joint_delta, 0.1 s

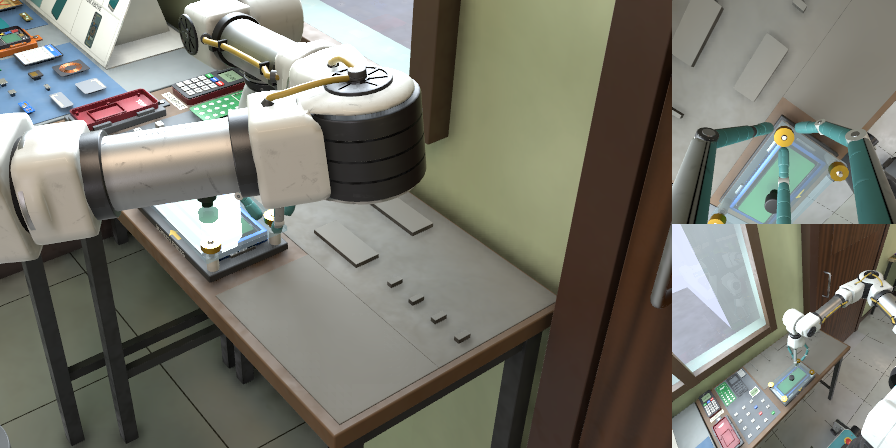R joints 105 30 -99 123 93 -83 -99, 490 -17 58, 0 0 -100, -98 -20 0, 34, tips 0 -23 200, 20 12 200, -20 11 200. Torso joints 264. Base. Camera 42 -926 782, 42 69 -59, 86 -51 1

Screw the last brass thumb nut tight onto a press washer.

R494502507501498494090496t500503500i498498500m504498500 B500500500
